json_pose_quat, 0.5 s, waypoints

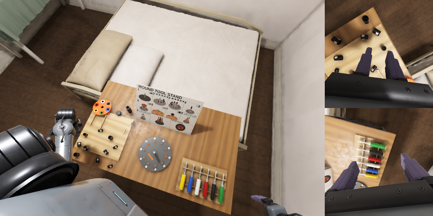R 300 -400 318, 0 0 -100, -71 -71 0, 94. L 18 542 183, -35 12 -93, 34 94 -1, 32. Base. Camera 204 34 1009, 29 22 -93, 61 -79 0
{"right": {"position": [0.300, -0.400, 0.318], "rotation": [0.001, -0.924, 0.383, 0.000], "gripper": 0.094}, "left": {"position": [0.018, 0.542, 0.183], "rotation": [0.185, -0.172, -0.967, -0.027], "gripper": 0.032}, "base": [0.000, 0.000, 0.000]}

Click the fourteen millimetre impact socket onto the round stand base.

{"left": {"position": [0.016, 0.573, 0.064], "rotation": [0.124, -0.334, -0.934, -0.043], "gripper": 0.030}}
